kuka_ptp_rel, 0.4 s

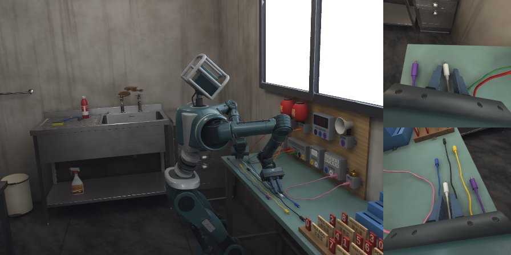R joints 100 24 -139 116 -101 97 1, 347 -293 18, 1 -78 -63, -100 -2 0, 17. L joints 95 33 -135 124 -119 103 -8, 350 301 16, 20 74 -65, 96 -27 -1, 27. Torso joints 349. Base. Camera -369 -1802 717, 19 96 -22, 98 -20 -4

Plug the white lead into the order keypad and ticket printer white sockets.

R: PTP_REL {A1 0.57, A2 1.97, A3 -1.26, A4 0.74, A5 -1.58, A6 -0.61, A7 -0.84}
R: GRIP(19.6)
L: PTP_REL {A1 0.02, A2 0.00, A3 -0.04, A4 -0.10, A5 0.00, A6 -0.06, A7 -0.11}
